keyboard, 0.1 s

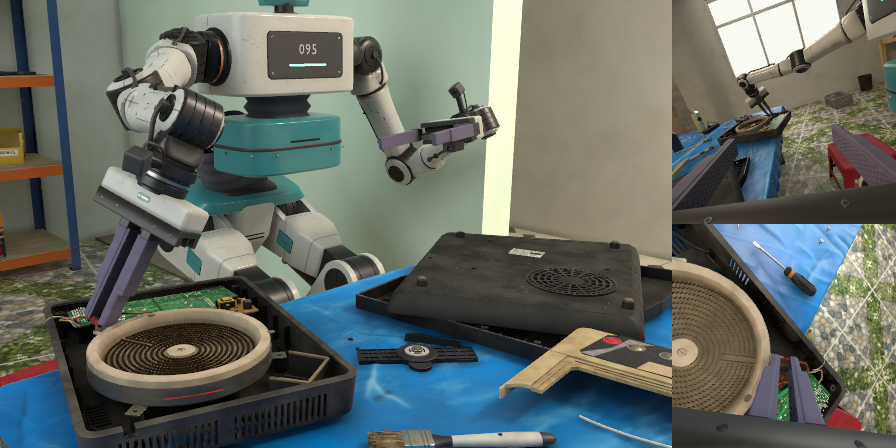R -284 304 790, -44 89 -15, -84 -34 41, 12. L 148 169 1383, -71 7 -70, -69 15 71, 128. Camera 376, 0 24 97, 100 0 0

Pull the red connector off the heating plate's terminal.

R> d1 j2 x12
